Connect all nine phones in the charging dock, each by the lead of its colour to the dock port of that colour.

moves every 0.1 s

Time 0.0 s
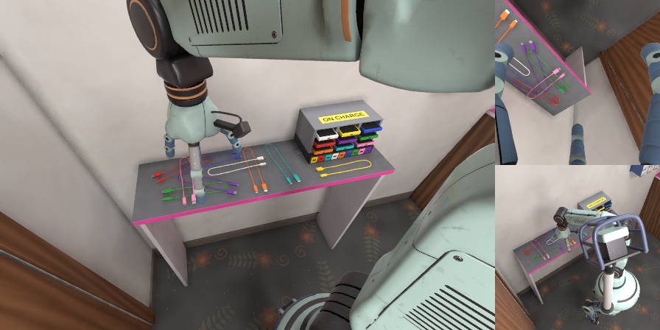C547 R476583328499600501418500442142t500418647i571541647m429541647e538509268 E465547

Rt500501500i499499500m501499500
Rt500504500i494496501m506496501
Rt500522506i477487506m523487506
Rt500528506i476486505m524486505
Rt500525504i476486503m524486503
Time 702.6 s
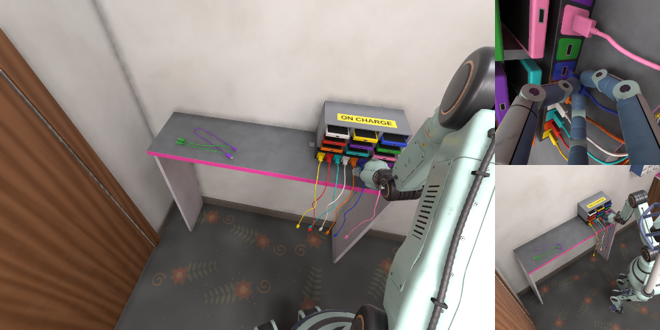C550 R607661383514563577462575446007t500495645i514504648m487509648e578541312 E485550

R500500501
R500500501
hold
hold
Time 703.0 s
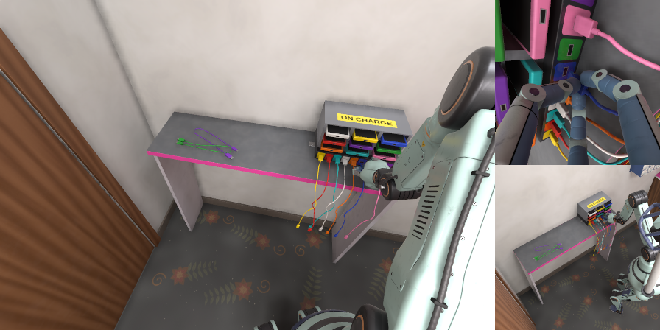C550 R607661383514563577462575446007t500495645i514504648m487509648e578541312 E485550

hold
hold
hold
hold
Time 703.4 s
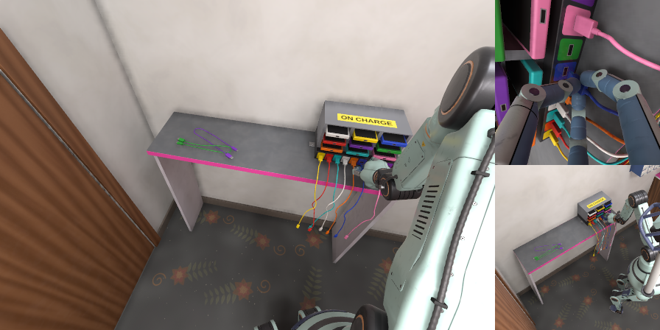C550 R607661383514563577462575446007t500495645i514504648m487509648e578541312 E485550

R500500502501500499500
R501500505
R501500505
R501500504
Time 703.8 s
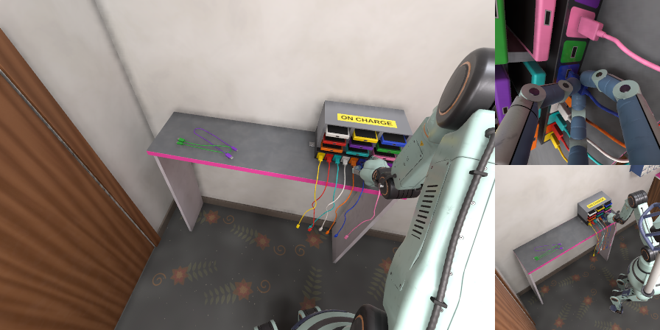C550 R607661385515562577463576446007t500495645i514504648m487509648e578541312 E485550

R501500503
R501500504
R501500504
R501500504
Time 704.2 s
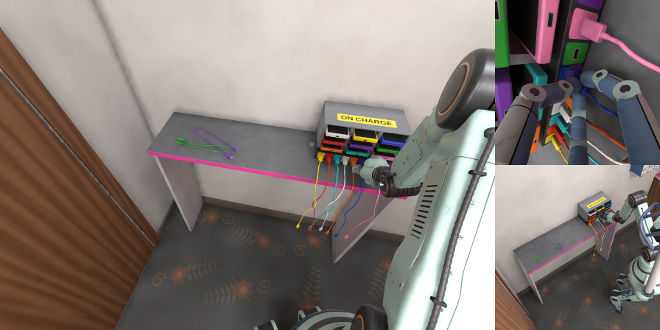C550 R608660386515562577463576446007t500496645i514504648m487510648e578542313 E485550

hold
R500501503501500500500
hold
hold
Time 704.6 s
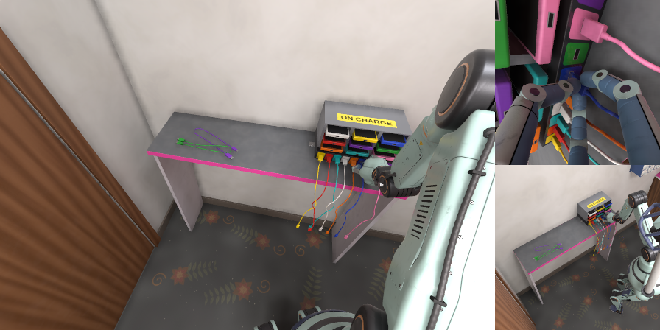C550 R608661386515562577463576447007t500496645i514505648m487510648e578542313 E485550

hold
Rm509496496
Rm508497496
Rm507497496
hold
Rt500499499m507497496
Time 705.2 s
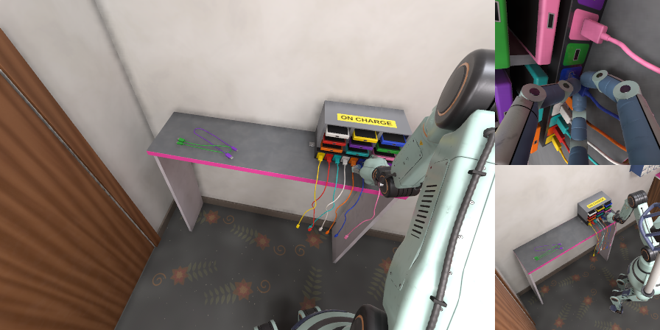C550 R608661386515562577463576447008t500496645i513505648m487511648e578542313 E485550

R500500502i493499499m507493498
Ri487498497m510489497
Ri483498496
Rt500501501i481499495
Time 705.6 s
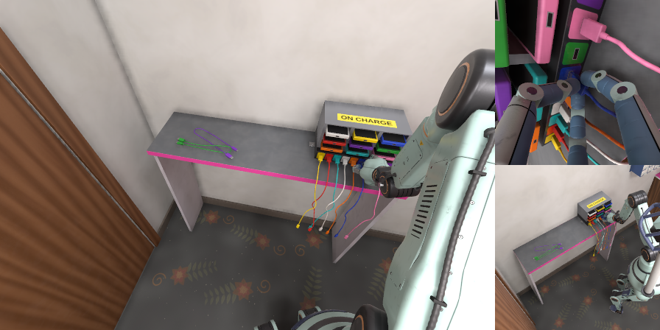C550 R608661386514562577463576446007t500495644i513505650m487508650e578542313 E485550

Ri480499493m510492496
hold
Rm512492495
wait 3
R500500505
R500500507
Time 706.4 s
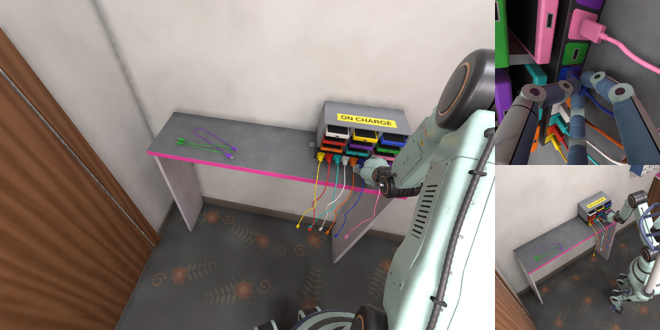C550 R608661386514562577463576446007t500496645i512506650m486508650e578542313 E485550

R501500508
R501500509
R501501510
hold
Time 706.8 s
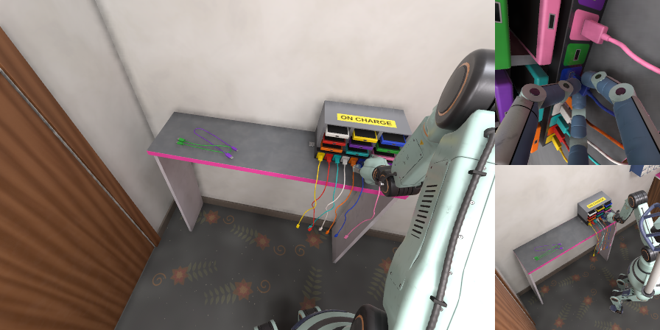C550 R608660387514562577463575446007t500496645i513507651m487510650e578542313 E485550

R501501509
R500501502500500500500
hold
hold
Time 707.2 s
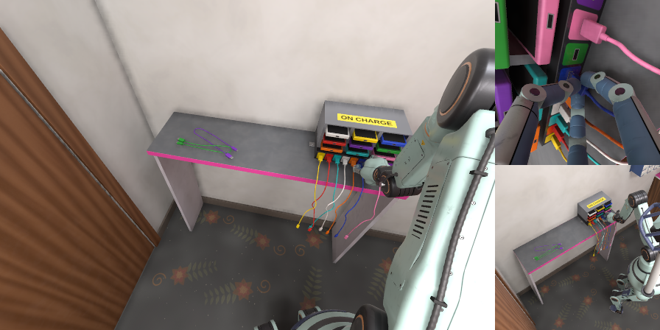C550 R608661386514563577463575445007t500496645i512506650m486509651e578541313 E485550

hold
Rm513492494
hold
hold
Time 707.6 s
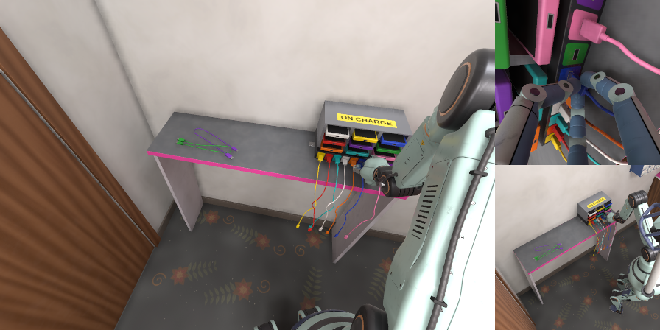C550 R608660386514563577463575446007t500496645i512506650m486509651e578542313 E485550

R500500505501501500500
R500500507
R501500508
R502500509
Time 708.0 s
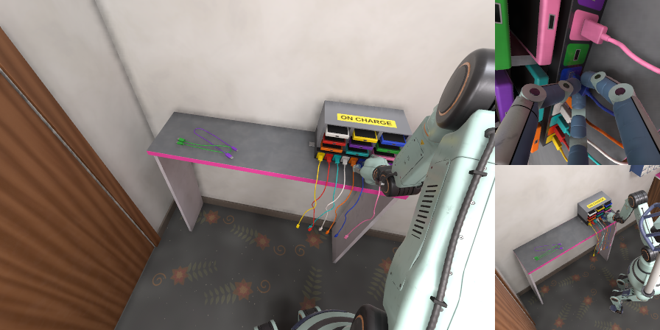C550 R608660386514562577462575446007t500496645i512506650m486510651e578542313 E485550

R501500509
hold
hold
hold
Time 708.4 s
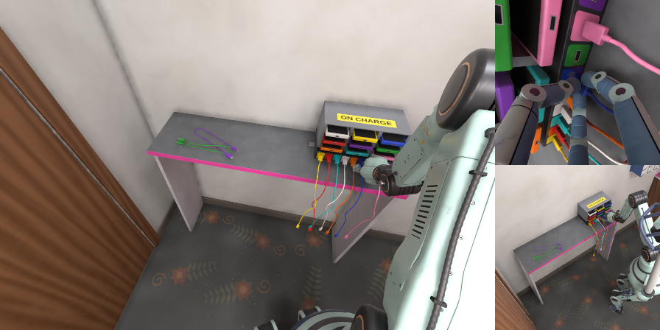C550 R608660387514563577462575446008t500496645i513506651m487511651e578542313 E485550

hold
R502500511
R503500513
hold
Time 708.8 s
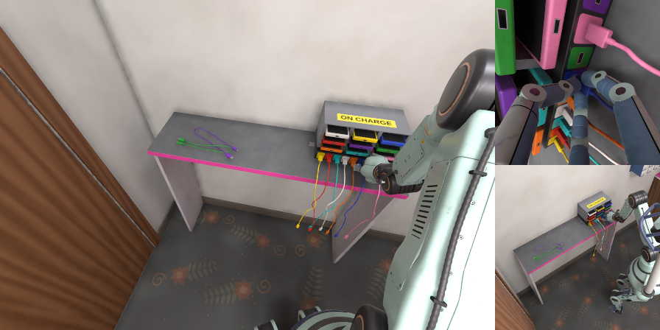C550 R609660388514563577462575446008t500496645i514506651m488512650e578542313 E485550

R501501510
hold
hold
R500501506
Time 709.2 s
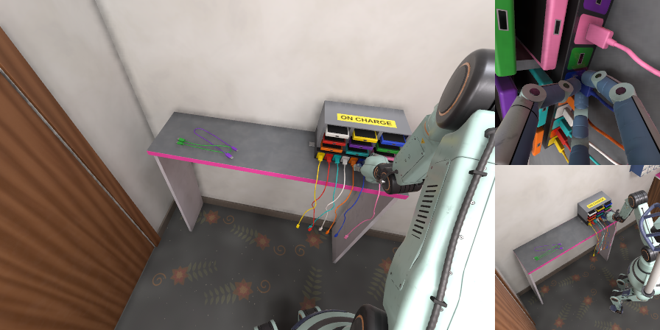C550 R609660388514563577462575445008t500496645i514506651m488513650e578542313 E485550

R499502504
R499502504
Rm511490494
hold
hold
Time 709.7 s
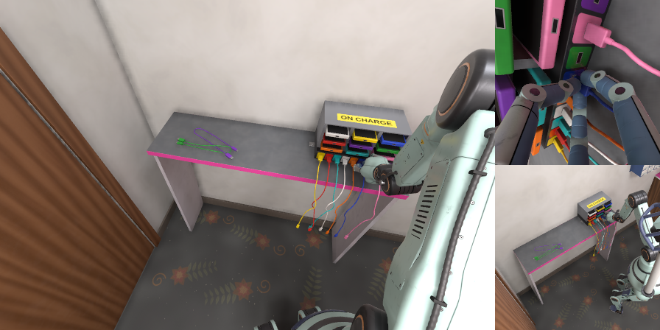C550 R608660387514562577462575446007t500496645i513505651m488511650e578542313 E485550

Rt500492502i508510499m487500499
Ri506512499m485498499
Ri505513498m484495498
Ri506512497m482492497
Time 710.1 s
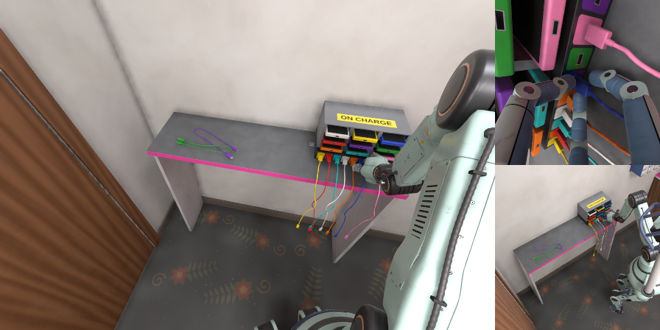C550 R608660387514562577462575446019t500488647i518515649m486509646e578542313 E485550

Ri501500497m482493497
Ri498493498m492501498
R500500500t500497501i496491499m505505501
Rt500496502m511506503
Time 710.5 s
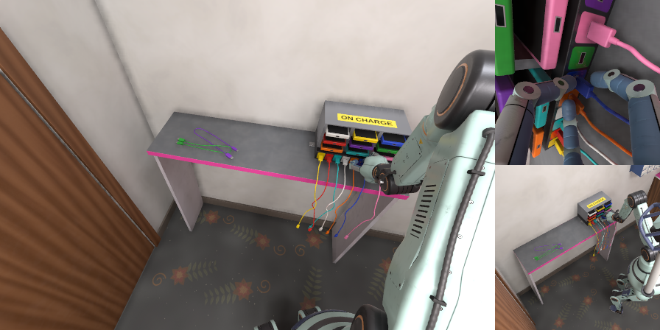C550 R608660388514562577462576447026t500489646i519513647m471505644e578542313 E485550

Rt500495503i495493500m515506503
Rt500494503i493492499m519510501
Rt500494503i492492499m519510500
Ri492496498m516511499
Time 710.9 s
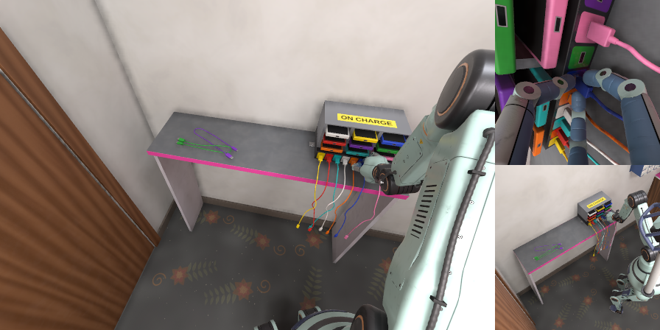C550 R608660388514562577462576447014t500488647i517506648m489510647e578542313 E485550

Rt500494502i492500497m509511499
Ri490504495m501508499
Rt500495501i491509496m490500499
Rt500496501i493512496m482491499
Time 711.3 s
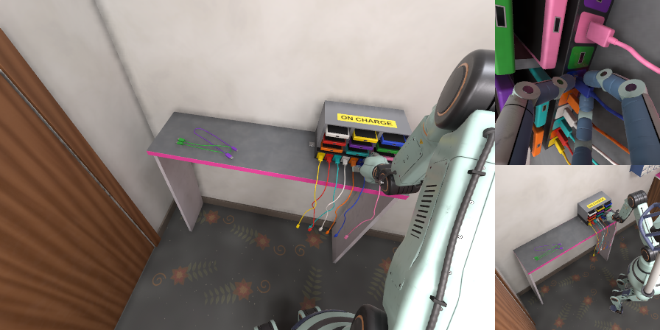C550 R608660388514562577462576447018t500488647i516508647m490519647e578542313 E485550

Ri494512495m481490498
Rt500498501i496509497m482489498
Rt500501500i499501499m484489499
Rt500503499i505493503m483489503
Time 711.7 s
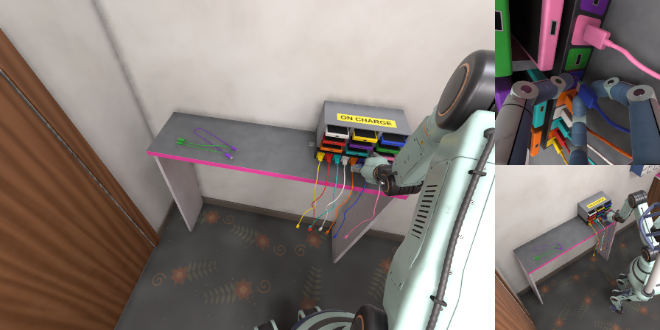C550 R609660387514562577463575446020t500486647i511519643m485511642e578542313 E485550

Ri505492503m488486503
Rt500501500i504493503m495485502
Rm506502503
Rt500498501m509511502
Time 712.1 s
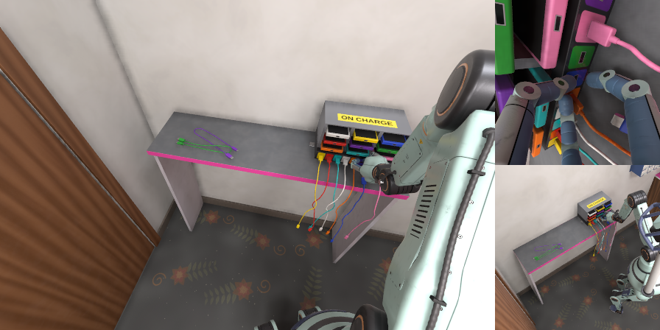C550 R608660388514562577462576446020t500490646i517510647m476498646e578542313 E485550

Rt500497502m510515502
Rt500495502m509514500
Rt500494502m508515498
Rt500493502m504514498
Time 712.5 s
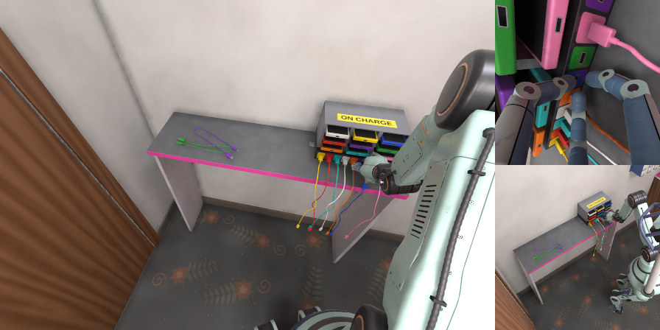C550 R608660388514562577462576447015t500489646i517510647m489511646e578542313 E485550

Rm498512500
Rt500494502m491501502
Rt500494503m492494502
Rt500495503m488486503
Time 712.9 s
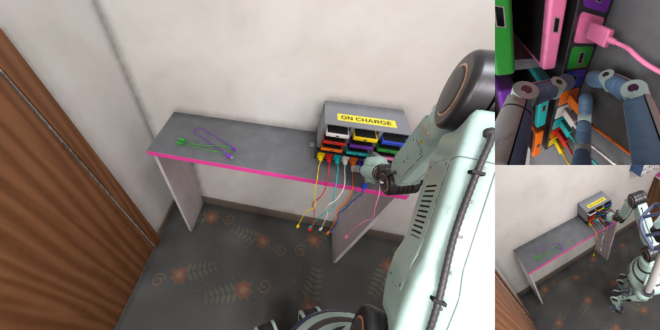C550 R608660388514562577462575446019t500487647i517510647m489517645e578542313 E485550

Rt500497503m487486504
Rt500499501m486487504
Rt500503499m484488504
Rt500505497m482489503
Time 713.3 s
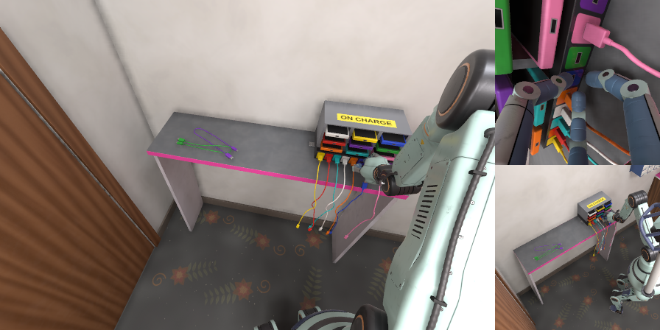C550 R608660387514562577462576446017t500486648i517510647m484505647e578542313 E485550

Rm482494501
Rt500506499m499507499
Rt500504500m506517498
Rt500501501m511515497
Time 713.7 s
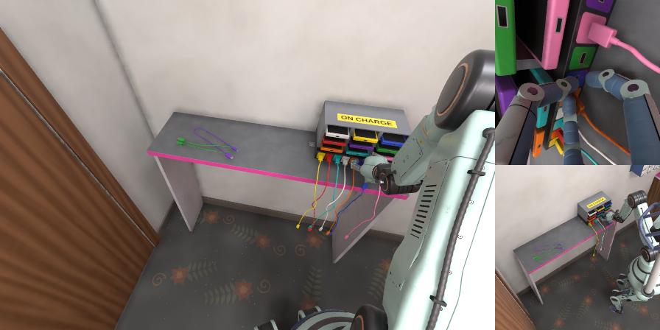C550 R608660388514562577462576447018t500493646i517510647m476504647e578542313 E485550

Rm514513495
Rm514513496
Rt500499500m511512500
Rm506506503
